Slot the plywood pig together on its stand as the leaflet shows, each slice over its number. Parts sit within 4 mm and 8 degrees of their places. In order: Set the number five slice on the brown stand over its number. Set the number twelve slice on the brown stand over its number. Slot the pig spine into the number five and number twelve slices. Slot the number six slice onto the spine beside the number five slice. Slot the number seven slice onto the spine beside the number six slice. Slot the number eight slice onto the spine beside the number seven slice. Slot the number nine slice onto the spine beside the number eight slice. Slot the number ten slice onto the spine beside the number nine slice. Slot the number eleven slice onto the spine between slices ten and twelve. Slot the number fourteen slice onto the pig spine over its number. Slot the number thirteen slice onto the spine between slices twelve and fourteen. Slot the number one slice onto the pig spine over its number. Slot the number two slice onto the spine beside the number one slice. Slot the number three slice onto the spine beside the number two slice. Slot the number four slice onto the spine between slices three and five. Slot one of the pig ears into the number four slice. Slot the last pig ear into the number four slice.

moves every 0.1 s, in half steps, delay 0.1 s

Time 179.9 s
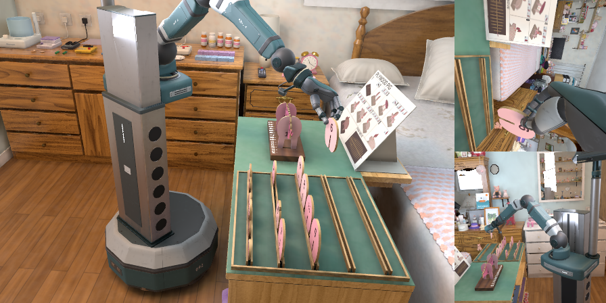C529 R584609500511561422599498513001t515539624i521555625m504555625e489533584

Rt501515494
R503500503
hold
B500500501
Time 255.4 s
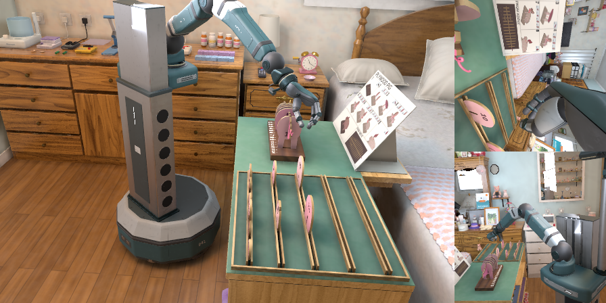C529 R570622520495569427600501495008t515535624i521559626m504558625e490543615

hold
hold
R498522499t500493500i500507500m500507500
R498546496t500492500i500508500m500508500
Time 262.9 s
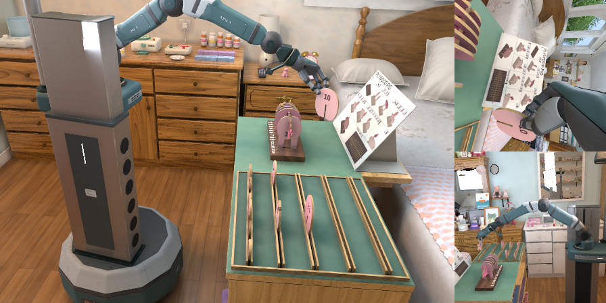C529 R586605555545567441581498559001t515537624i520553626m504554625e459541581

B422496568
B422496567
B422495568
B422495568
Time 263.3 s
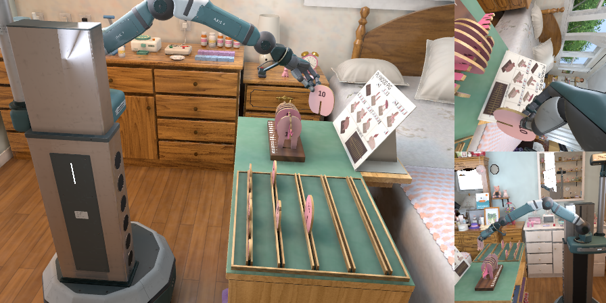C529 R582605563556567451568498574001t515537624i520553626m504554625e452541563

Rt502514495m500496498 B423495566
B424495564
B425495563
B426496562
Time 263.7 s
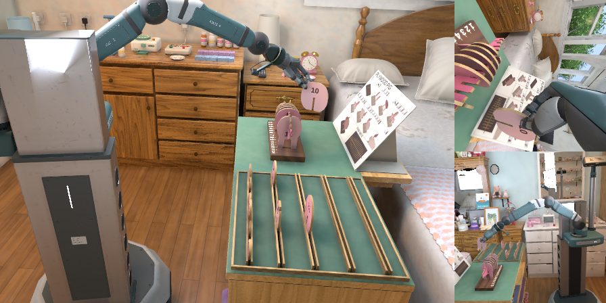C529 R576605569565567463552498585001t515537624i520553626m504554625e448541544

B428496560
B431496559
B434496557
B436496554
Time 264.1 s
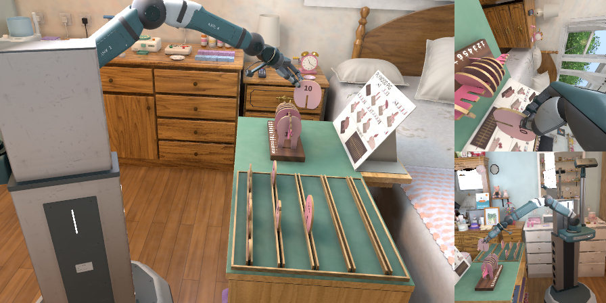C529 R570605573570567475536498593001t515537624i520553626m504554625e449541525

B438496551
B442497548
B446497545
R502500501 B450497542
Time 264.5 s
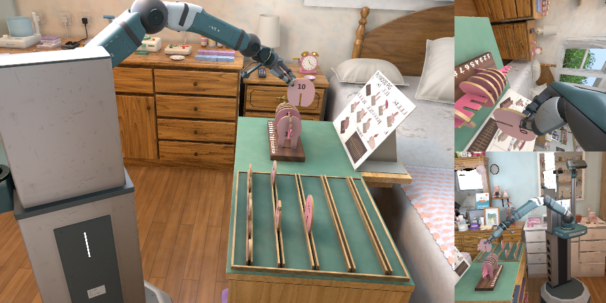C529 R564605575573567486521498598001t515537624i520553626m504554625e452541509

B454498538
B458498534
B462498531
B467498527
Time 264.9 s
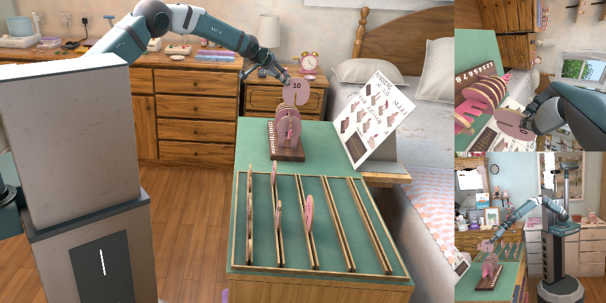C529 R559605577574567494510498599001t515537624i520553626m504554625e456541498

B472499521
B477499517
R501500498 B481499513
B486499510
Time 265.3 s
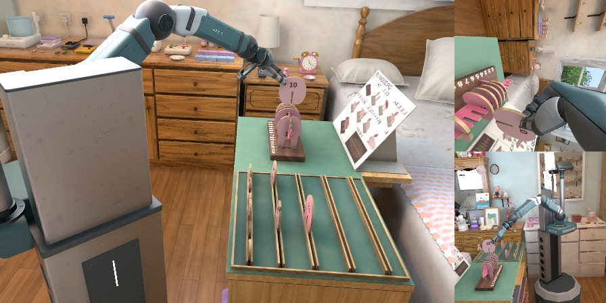C529 R557605578575567499503498600001t515537624i520553626m504554625e459541491

B491499506
hold
hold
hold
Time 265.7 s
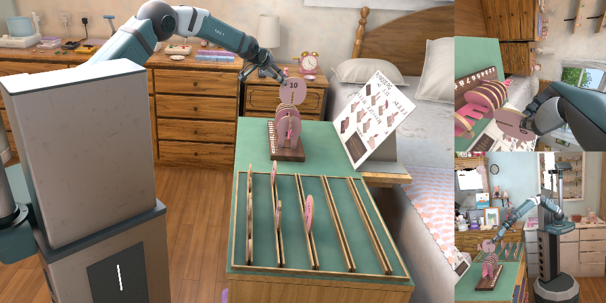C529 R557605576575567500502498600001t515537624i520553626m504554625e460541489

hold
hold
hold
hold
